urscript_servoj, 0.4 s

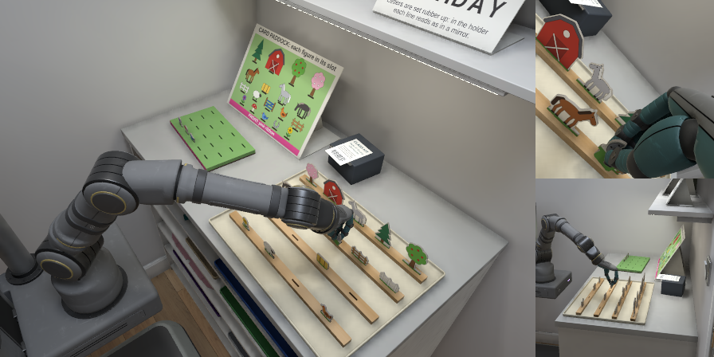R joints 46 31 7 75 32 44 -57, 541 -295 105, 9 0 -100, 100 -1 9, 0, tips 13 34 104, 17 45 105, 3 43 106. Torso joints 455. Base. Camera 110 -638 769, 43 59 -68, 80 -59 -1
servoj([0.7948, 0.5405, 0.1271, 1.3065, 0.5546, 0.7764, -0.9886])
rq_move(255)
set_thumb([0.013, 0.034, 0.104])
set_index([0.017, 0.045, 0.105])
set_middle([0.003, 0.043, 0.106])
set_torso([0.455])
set_base([0.000, 0.000, 0.0000])

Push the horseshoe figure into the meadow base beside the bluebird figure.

servoj([0.5538, 0.4033, 0.1216, 1.4890, 0.4482, 0.6203, -0.7425])
set_thumb([0.014, 0.046, 0.099])
set_index([0.017, 0.039, 0.102])
set_middle([0.004, 0.037, 0.103])
set_base([0.000, 0.000, -0.0001])
